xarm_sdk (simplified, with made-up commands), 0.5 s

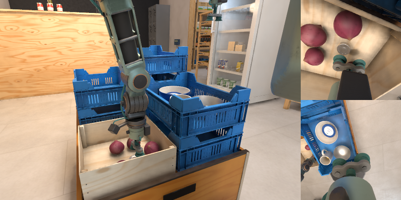R 624 -215 895, 0 0 -100, 0 -100 0, 40. L 488 195 443, 0 1 -100, -100 -9 0, 40. Camera 4 342 816, 87 -36 -33, -39 -92 -1
right.set_servo_cartesian([623.7, -215.0, 894.9, -180.0, 0.0, 0.0])
right.set_gripper_position(850)
left.set_servo_cartesian([488.2, 195.3, 443.3, 179.9, 0.7, -84.7])
left.set_gripper_position(850)

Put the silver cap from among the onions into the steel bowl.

right.set_servo_cartesian([623.9, -215.0, 894.7, -180.0, 0.0, 0.0])
left.set_servo_cartesian([487.8, 194.2, 395.7, 180.0, 0.6, -84.7])
